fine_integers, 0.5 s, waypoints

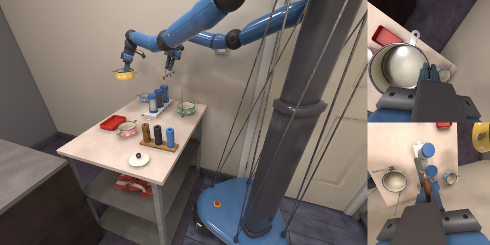R 578 302 1081, 14 33 -93, 61 72 34, 14. L 700 561 1054, 15 31 -94, 96 -27 7, 8. Base. Camera -513 593 1333, 81 -29 -51, -34 -94 -1
57754,30164,108061,10287,28882,5606,1445,69966,56059,105395,-23367,-17966,-4696,812,0,0,0

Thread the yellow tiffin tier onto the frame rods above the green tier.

57754,30164,112261,10296,28939,5657,5,69966,56059,109595,-23374,-17930,-4699,0,-8,-21,5
